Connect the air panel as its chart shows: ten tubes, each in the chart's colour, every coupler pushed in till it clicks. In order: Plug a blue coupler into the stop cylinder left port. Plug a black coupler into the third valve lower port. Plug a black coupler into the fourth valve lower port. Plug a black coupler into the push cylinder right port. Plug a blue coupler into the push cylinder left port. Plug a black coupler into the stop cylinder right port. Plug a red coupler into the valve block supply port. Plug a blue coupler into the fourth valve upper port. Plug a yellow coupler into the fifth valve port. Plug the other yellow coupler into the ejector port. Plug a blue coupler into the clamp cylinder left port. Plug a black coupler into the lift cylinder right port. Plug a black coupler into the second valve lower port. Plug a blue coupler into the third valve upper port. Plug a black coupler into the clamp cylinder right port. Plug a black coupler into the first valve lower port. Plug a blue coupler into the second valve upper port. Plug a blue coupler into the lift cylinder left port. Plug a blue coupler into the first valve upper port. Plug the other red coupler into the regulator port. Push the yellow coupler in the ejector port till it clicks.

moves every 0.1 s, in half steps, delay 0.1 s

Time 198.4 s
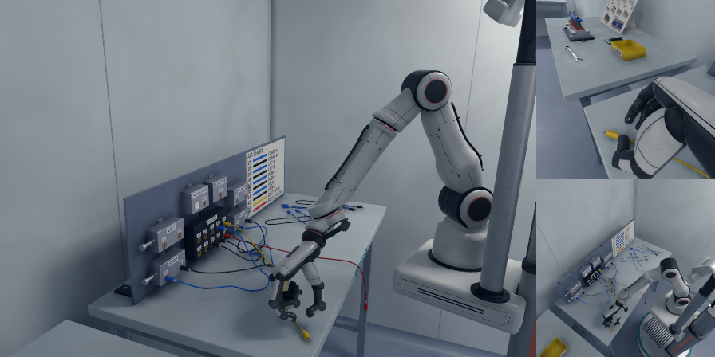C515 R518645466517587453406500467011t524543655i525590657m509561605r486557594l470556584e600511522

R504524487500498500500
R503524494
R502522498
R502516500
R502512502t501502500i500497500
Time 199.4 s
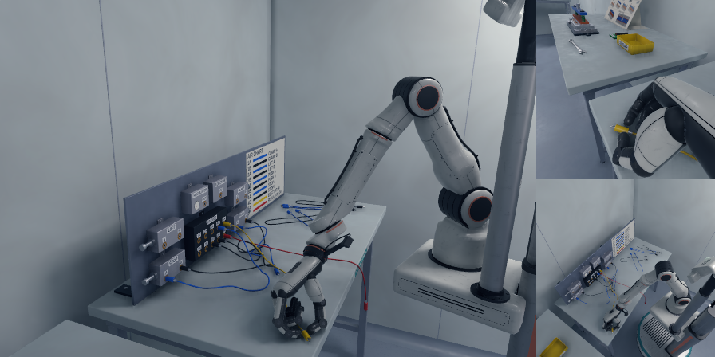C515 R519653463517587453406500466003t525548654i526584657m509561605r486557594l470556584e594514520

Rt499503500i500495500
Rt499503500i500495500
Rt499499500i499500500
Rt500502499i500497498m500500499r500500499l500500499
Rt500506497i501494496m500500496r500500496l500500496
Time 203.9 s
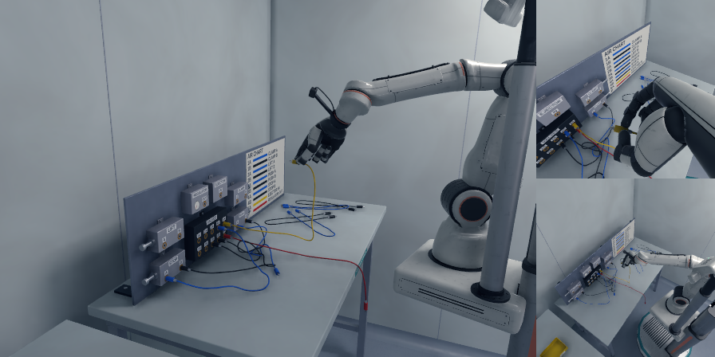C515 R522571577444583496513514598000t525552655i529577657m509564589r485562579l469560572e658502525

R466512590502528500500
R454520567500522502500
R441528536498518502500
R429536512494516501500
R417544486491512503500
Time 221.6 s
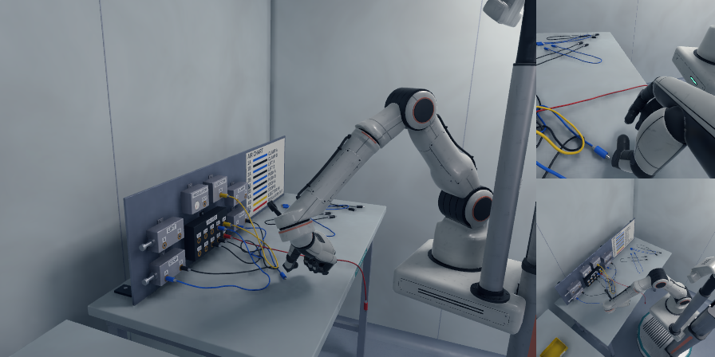C515 R522642532474587543585500552011t524543655i525590657m509562606r486557594l470556585e587521510

R501492506498498502500
R501482518495496503500
R502470533493494503500
R504460545491492505500
R502450559490490508500
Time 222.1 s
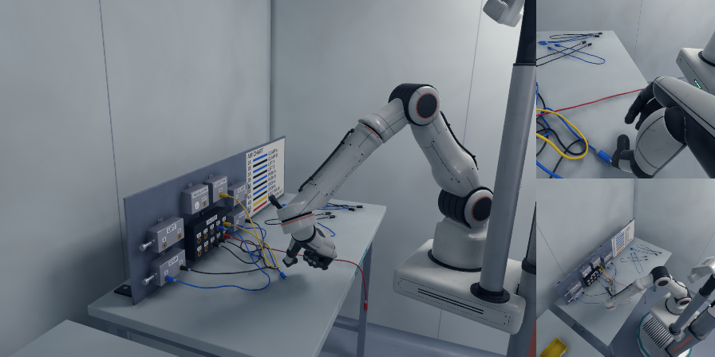C515 R522637537470588538583504555011t524543655i525590657m509562606r486557594l470556585e594515516

R501444577488486508500
R496442591486484510500
R493446600486484510500
R489452610488484512500
R486460613488484512500
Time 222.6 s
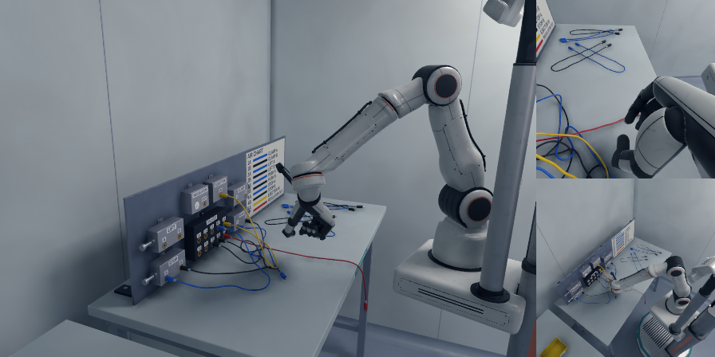C515 R520623560458588521574519565011t524543655i525590657m509562606r486557594l470556585e613505528

R481472612490484510500
R472484613494484511500
R466498614496482511500
R461512611498482510500
R454526604503482507500
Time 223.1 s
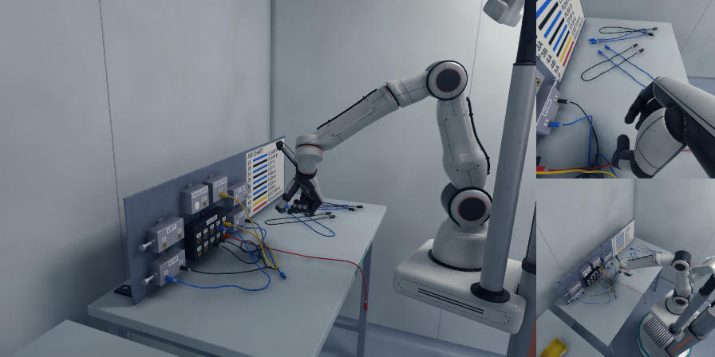C515 R511619590447585505559532574011t524543655i525590657m509562606r486557594l470556585e614505537

R449538597505482505500
R446546590505482505500
R447548584507482505500
R449548572507484505500
R454546555505490505500
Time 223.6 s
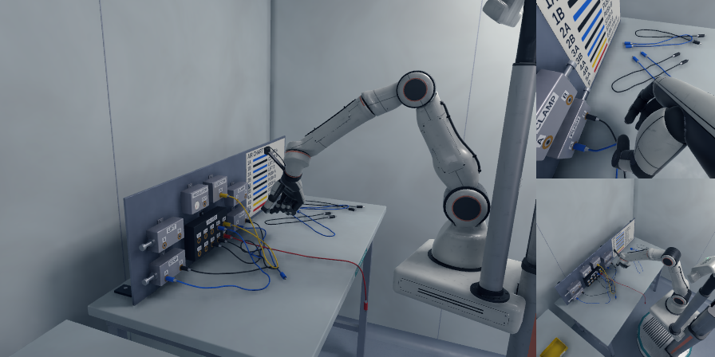C515 R497630615445583497543532584011t524543655i525590657m509562606r486557594l470556585e599514550

R461538536504496503500
R468530521504498503500
R480520511
hold
hold
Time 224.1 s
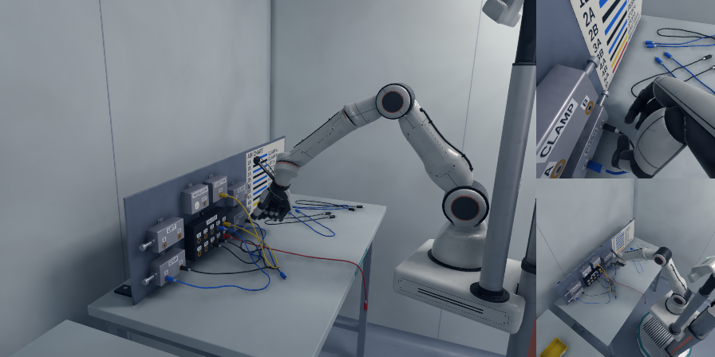C515 R488639622443582496539531587011t524543655i525590657m509562606r486557594l470556585e592520555

R500498498
hold
R498500500t500501500
R496502501t500504499i500497499m500500499r500501499l500500499
R494504501t500503500i500498500m500501500r500501500l500499500
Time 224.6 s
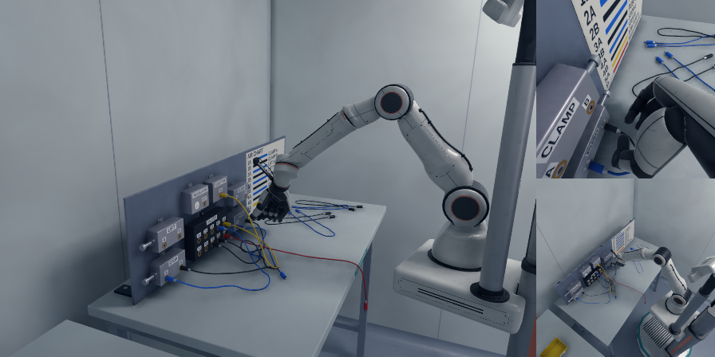C515 R487639622443582496539531587011t524544655i525590656m509562606r486557594l470556585e591520555

R491506503t500502499i500498499m500500499
R489506502t501505498i501495498m500500497r500500497l501500497
R487508502t500499500i500499500m500500501r500500501l501500500
R487506502t500502499i500497499m500500499r500500499l500501499
R489506502t499499501i499500501m500500502r500500502l500500502
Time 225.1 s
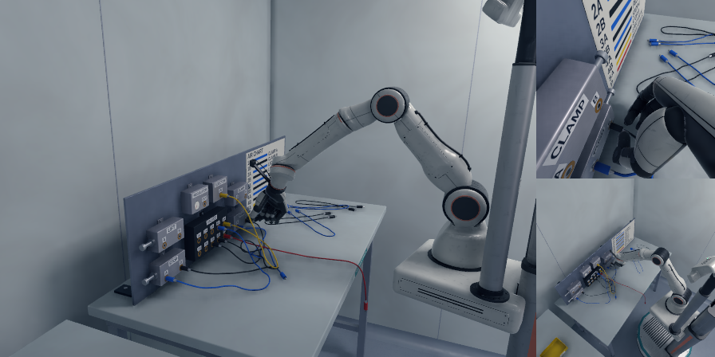C515 R484642623443582496539531587005t525548654i525586656m509562604r486557593l470555584e588523556

R491506503t500501500i500498500r499500500l500501500
R491504503t500499501i500501501r500500501l500500501
R494502501t500502500i500498500m500501500r500500499l501500500
R500500500t500501501i500499501m500500501r500500501
Rt500504501i500496501
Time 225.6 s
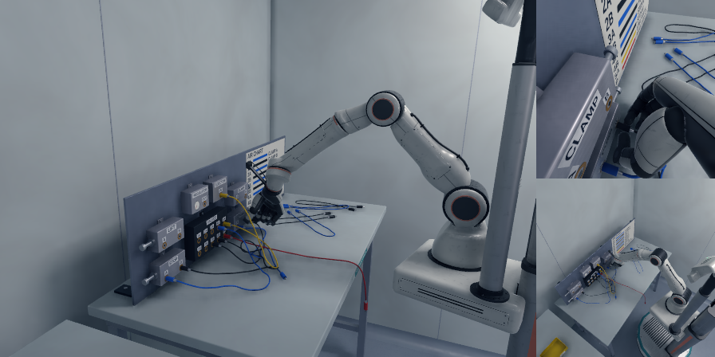C515 R481643623443582496539531587003t524549654i525586656m509562605r486557593l470556584e586525557

Rt500504500i500501500
Rt500504500
Rt500503500i500501499
Rt500503500
Rt500501499i500496499m500500499r500500499
Rt501504497i501493497m500500496r500500496l500500497
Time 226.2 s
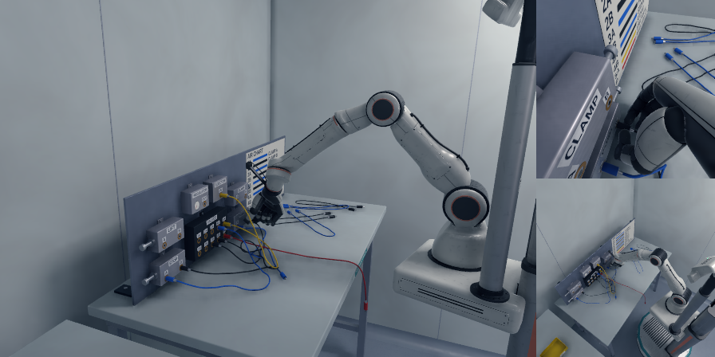C515 R481643623443582496539531587000t524554655i525585656m509561606r486557594l470556584e586525556

Rt501508495i502490495m500499495l501500496
Rm500500495r500500496
Rt501508496m500500495r500500496l501501496
Ri501492497m500500495r500500496
Rm500500496r500501496l500501497
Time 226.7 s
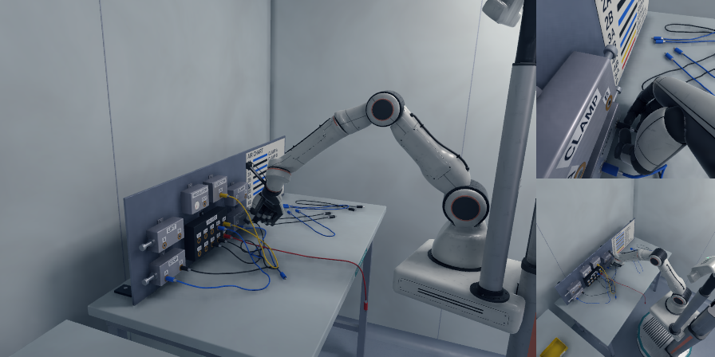C515 R481643623443582496539531587000t525555653i526583655m509561597r486557587l470557578e586525557

Rm500500496r500501496l500501497
Ri502491496m500500496r500501496l500501497
Rm500500496r499501496l500501497
R502496498
Rm500502498r499502498l500501498
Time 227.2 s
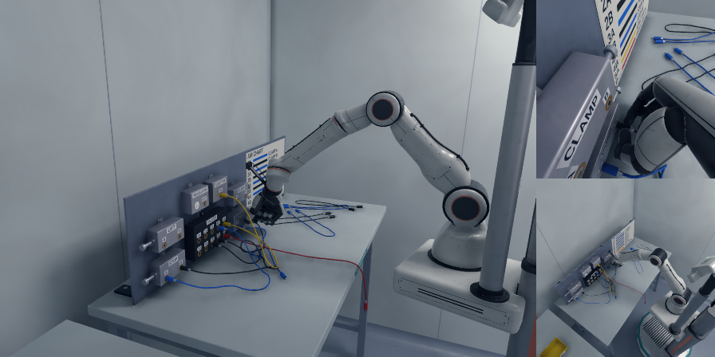C515 R481643623443582496539531587000t525555654i526583656m509561591r486558581l469558574e586525556

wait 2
Rt501513494i502487494m500501499r500502499
R500494500t501515493i502485492
R498494500i503484492
R498494500t502515492
R496494499
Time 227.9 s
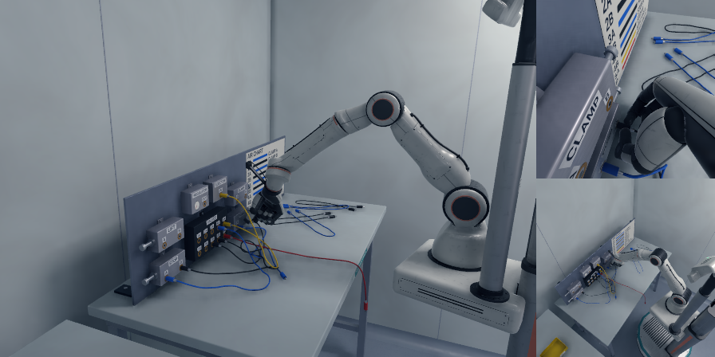C515 R481643623443582496539531586000t524556654i526583656m509564589r486561580l469559572e586525556

R494492499
R492492501
hold
R490492500
R490492500
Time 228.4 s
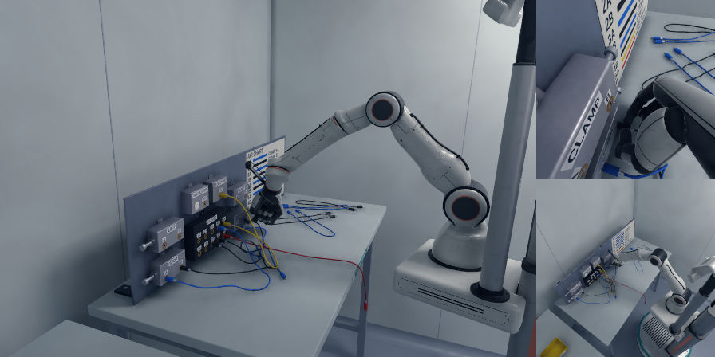C515 R481643623443582496540531586000t524556653i527583656m509564589r486561580l469559572e585525557

R487492502
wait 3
R494496501500498500500t502507497i501491496
R498498500500500500500t501500500i500499500
R498498498t500499500i500501500
R498498498t500499500i500501500
Rt500498500i500501500
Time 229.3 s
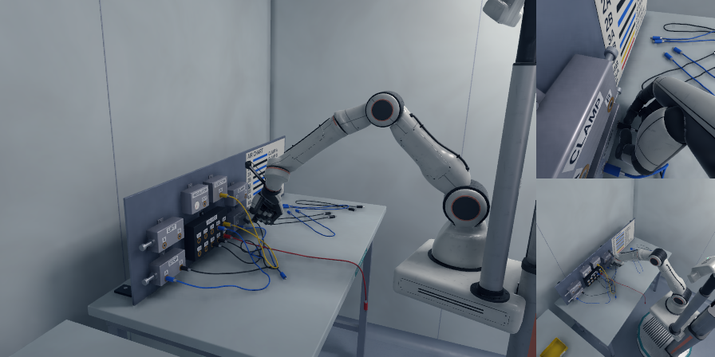C515 R480643623443582497540531586000t523555653i527586656m509564589r486561580l469559572e585525557

R502498498t500497500i500502500
R509492497t500490501i499506500m500499506r500497504l500500503
R519486497t501491501i498506500m500499508r500496505l500498504
R532480493m500500508r500498509l501497508
R540480491i499499500m499500508r500499506l501498507
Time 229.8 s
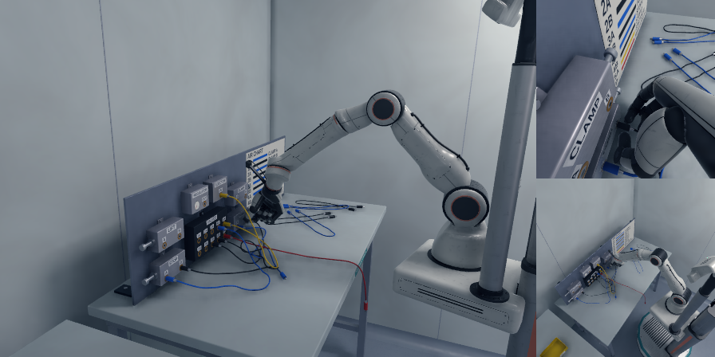C515 R483641623443582496540531586011t524545654i525592656m509563596r486557584l469557576e588522555

R528484493t500499500m499499507
R511494498m500499506r500500503l501500502
Rm500500503r500500503l501500502
Rm500500502r500500503
R504496499t500499500r500500503l500500502
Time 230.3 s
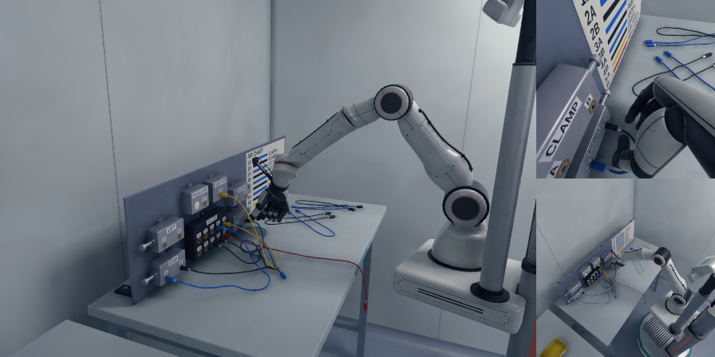C515 R487639622443582496540531586011t524544654i525591657m509562604r486557592l470556583e591520554

R515488495
R526480490r500500501
R538474494
R544476504502500498500
R547484522505502497500
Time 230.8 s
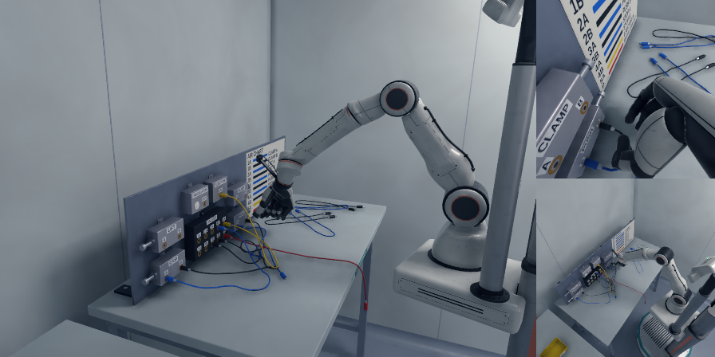C515 R493635621443582497540531586012t524543654i525591657m509561605r486557594l469556585e597515552

R549494543507502495500
R558502563509502495500
R565504572511502494500
R573506582513504494500
R576506586515504495500
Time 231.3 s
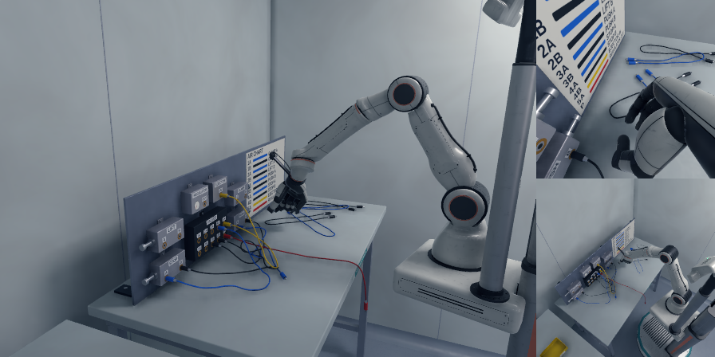C515 R508635636447585504543522588012t524543654i525591656m509561605r486557594l470556585e602514556

R580508589515504495500
R578508589513504494500
R577508584514504492500
R575508584514504492500
R566506574513502496500
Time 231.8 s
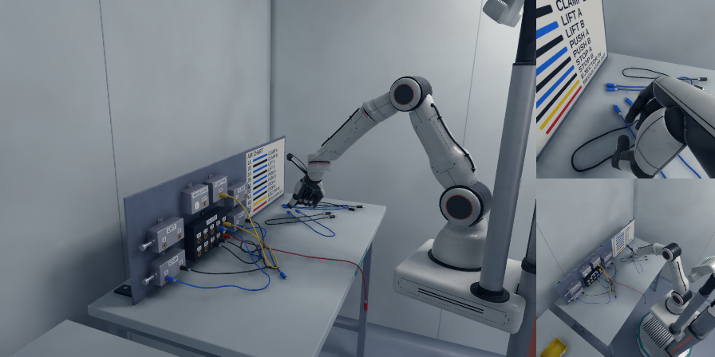C515 R530637661452587515545509589012t524543654i525591656m509561605r486557594l470556585e606515564

R558506565511502496500
R546508549509504495500
R534510536509504497500
R521516522
R512522510
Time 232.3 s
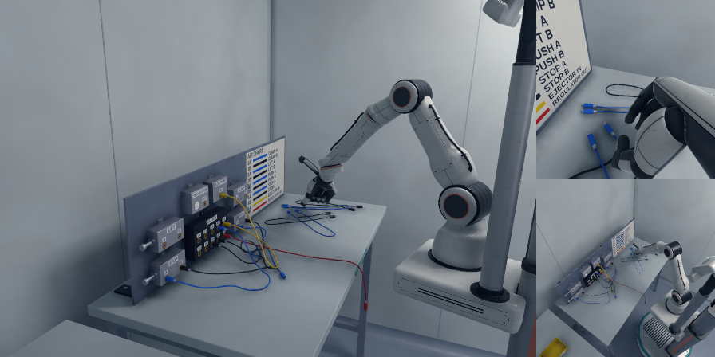C515 R543640676455587522546501589012t524543654i525591656m509561605r486557594l470556585e608518571

R505514505
R502502500
hold
hold
hold
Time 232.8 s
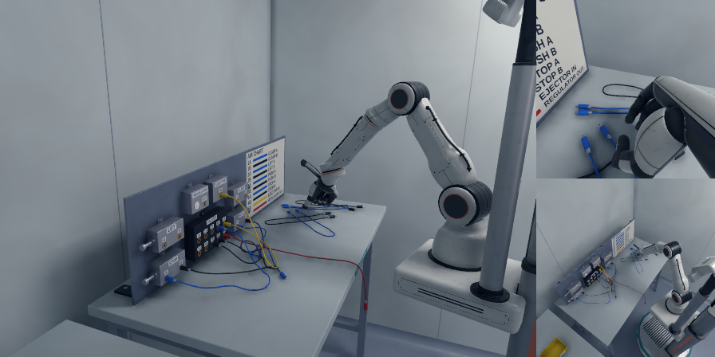C515 R544643677455586523547500588012t524543654i525591656m509561605r486557594l470556585e608519572

hold
hold
R500500498
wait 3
R485500507
R467504517
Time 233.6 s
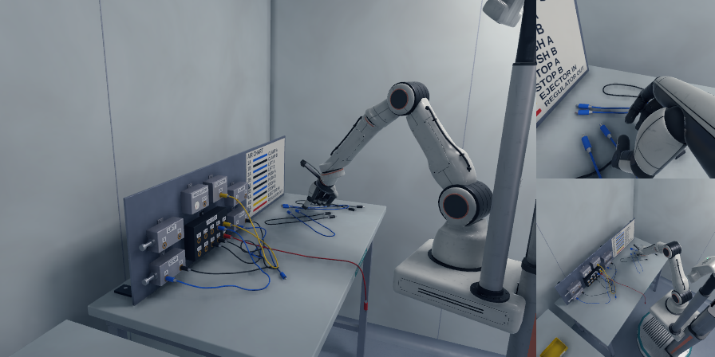C515 R543643677455586523547500588012t524543654i525591656m509561605r486557594l470556585e607519572

R462512520500502500500
R469516517
R478520510502502500500
R487522506502504500500
R493522503
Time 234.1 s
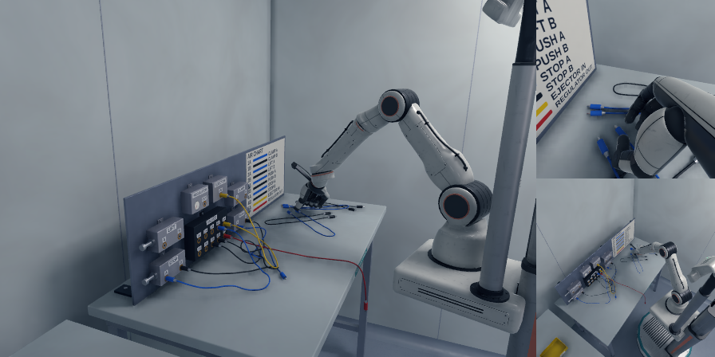C515 R535648681456587524548500588012t524543654i525591656m509561605r486557594l470556585e600526577

R498520502
R502518498
R502512498t500503500i500497500
R502506498t500505500i500495500
hold
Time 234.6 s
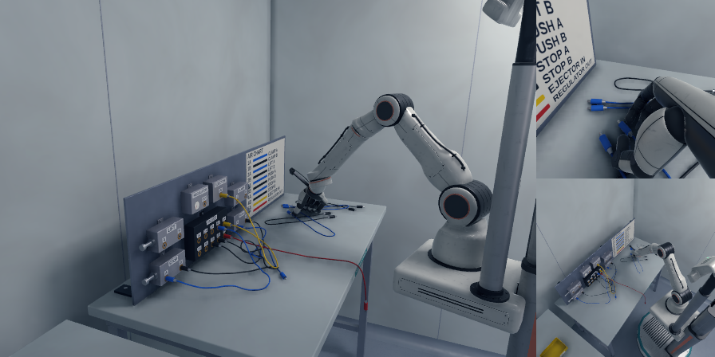C515 R534653682456586525549500587010t524544654i525589656m509561605r486557594l470556585e599528578

Ri500495500
Ri501495500
Rt500502500
Rt500503500i501495500
Ri500495500
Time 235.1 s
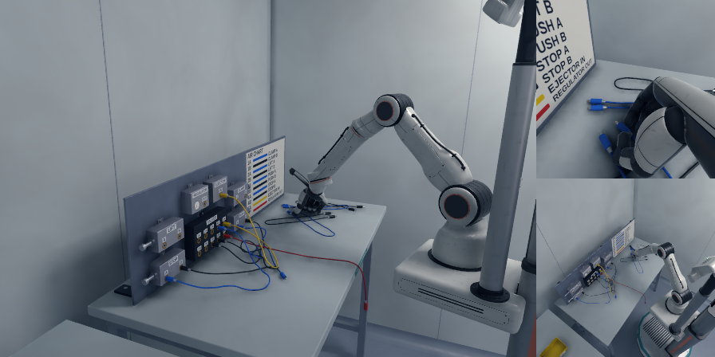C515 R534653682456586525549500587002t525548654i526583656m509561605r486557594l470556585e599528578

Rt500499500i500499499
Rt500502499i500497498m500500498r500500498l501500498
Rt500506497i501495496m500500495r500500496l501500496
Rt500507497i501493496r500500496
Rt500506498i501495498m500500495r500500496l501501496
